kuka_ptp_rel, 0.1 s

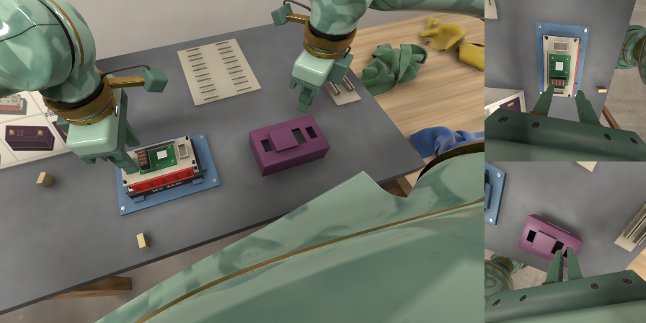R joints 85 73 -79 136 -129 114 -5, 334 -290 123, -1 0 -100, 50 -86 0, 9. L joints 91 21 -85 113 126 -117 22, 381 38 126, 1 0 -100, -95 32 -1, 42. Torso joints 355. Base. Head -29 62. Camera 116 -31 472, 41 -23 -88, -48 -88 0

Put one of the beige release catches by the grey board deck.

R: PTP_REL {A1 -0.07, A2 0.01, A3 -0.02, A4 -0.01, A5 -0.03, A6 -0.07, A7 0.01}
R: GRIP(9.7)
L: PTP_REL {A1 -2.26, A2 1.03, A3 1.27, A4 3.08, A5 0.08, A6 -2.20, A7 -5.75}
